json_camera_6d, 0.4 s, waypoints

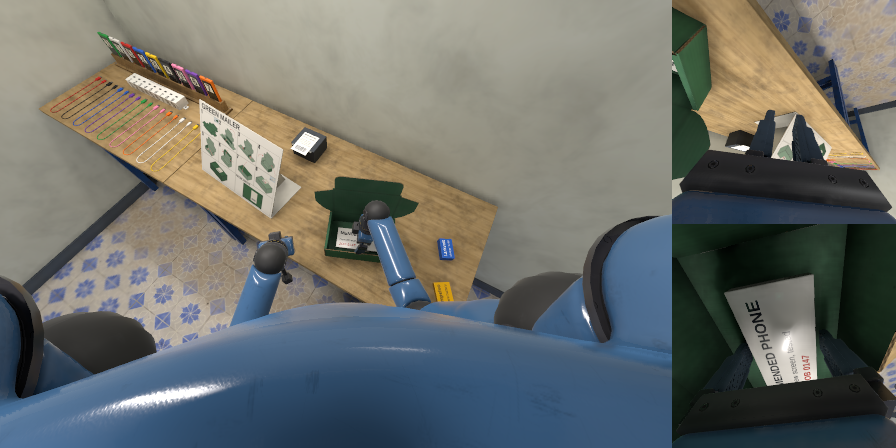R 90 60 928, -14 42 90, -13 89 -43, 94. L -182 58 807, -11 -12 99, -98 17 -8, 27. Base. Camera 879, 0 -44 -90
{"right": {"position": [0.090, 0.060, 0.928], "rotation": [0.982, 0.178, 0.071, -0.130, 0.891, -0.434], "gripper": 0.094}, "left": {"position": [-0.182, 0.058, 0.807], "rotation": [0.157, 0.978, 0.139, -0.982, 0.169, -0.085], "gripper": 0.027}, "base": [0.000, 0.000, 0.000]}

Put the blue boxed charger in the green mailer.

{"right": {"position": [0.093, 0.025, 0.851], "rotation": [0.979, 0.193, 0.063, -0.147, 0.887, -0.438], "gripper": 0.094}, "left": {"position": [-0.182, 0.058, 0.807], "rotation": [0.157, 0.978, 0.139, -0.982, 0.169, -0.085], "gripper": 0.027}, "base": [0.000, 0.000, 0.000]}
